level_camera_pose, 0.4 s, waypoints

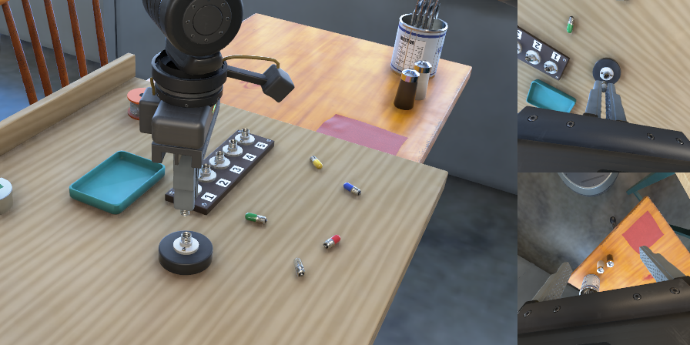R 426 239 1058, 0 100 0, -86 0 -50, 110. L -42 401 579, 0 100 5, -10 5 -99, 8. Camera 486, 5 54 84, 100 -9 0
R606560515500600500414500450110 L490600395500600505490505401008

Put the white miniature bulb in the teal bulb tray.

L486598400503598519418513444005
